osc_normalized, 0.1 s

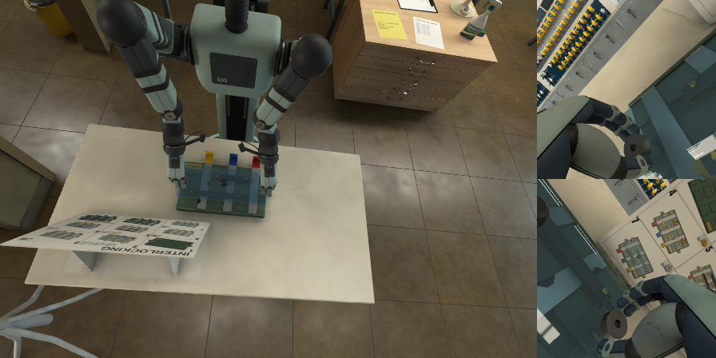R 428 -142 66, 0 0 -100, 100 6 0, 38, tips 13 14 104, 20 65 105, 6 65 105, -9 34 55. L 429 136 66, 1 -1 -100, -98 -21 0, 23, tips 12 -20 104, 20 -55 105, 6 -56 106, -8 -34 56. Base. Camera 786 62 923, -41 10 -91, -5 99 13

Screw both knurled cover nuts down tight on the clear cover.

[-0.001, 0.002, 0.001, 0.000, 0.000, 0.000, 0.05, 0.000, 0.000, 0.000, 0.000, 0.000, 0.000, 0.000, 0.000, 0.000, 0.000, 0.000, 0.000, -0.001, 0.002, 0.000, 0.000, 0.000, 0.000, 0.86, 0.007, -0.032, -0.016, -0.007, 0.015, -0.004, 0.000, 0.016, -0.009, 0.000, 0.000, 0.000, 0.000, 0.000, 0.000]
